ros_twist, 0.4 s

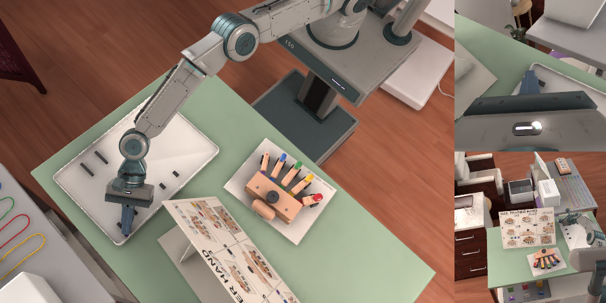R 903 32 875, 64 49 -60, 60 -80 -1, 0. Base. Camera 929 329 1904, -33 -24 -91, -71 70 7

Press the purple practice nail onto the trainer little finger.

twist: {linear: {x: -0.012, y: -0.007, z: -0.001}, angular: {x: 0.00, y: 0.00, z: 0.00}}
gripper: {position: 0.000}
cmd_vel: {linear: {x: 0.000, y: 0.000}, angular: {z: 0.000}}
